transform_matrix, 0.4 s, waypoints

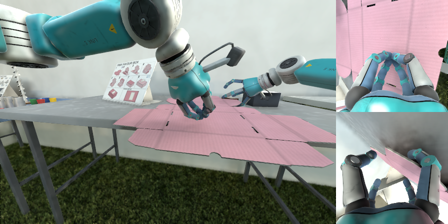R 762 -181 59, 59 66 -47, -75 67 -1, 80, tips 0 -47 123, 48 0 124, 0 47 123, -46 0 123. L 454 -20 46, 49 -41 -77, -73 -68 -11, 0, tips 0 7 123, 8 0 123, 0 -6 123, -8 0 123. Base. Head 10 14. Camera 172 17 118, 95 17 -25, 18 -98 0
right matrix: -0.307 -0.747 0.591 0.762 -0.351 0.665 0.659 -0.181 -0.885 -0.006 -0.466 0.059; gripper: 0.080; thumb: 0.000 -0.047 0.123; index: 0.048 0.000 0.124; middle: 0.000 0.047 0.123; ring: -0.046 0.000 0.123
left matrix: 0.478 -0.728 0.492 0.454 -0.611 -0.678 -0.409 -0.020 0.631 -0.105 -0.768 0.046; gripper: 0.000; thumb: 0.000 0.007 0.123; index: 0.008 0.000 0.123; middle: 0.000 -0.006 0.123; ring: -0.008 0.000 0.123
base: 0.000 0.000 0.000
head: 0.179 0.251

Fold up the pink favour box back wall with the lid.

right matrix: -0.307 -0.747 0.590 0.762 -0.352 0.665 0.658 -0.181 -0.884 -0.006 -0.467 0.059
left matrix: 0.206 -0.764 0.612 0.482 -0.728 -0.537 -0.425 -0.021 0.653 -0.358 -0.667 0.045; thumb: 0.000 0.003 0.121; index: 0.003 0.000 0.120; middle: 0.000 -0.001 0.120; ring: -0.003 0.000 0.120
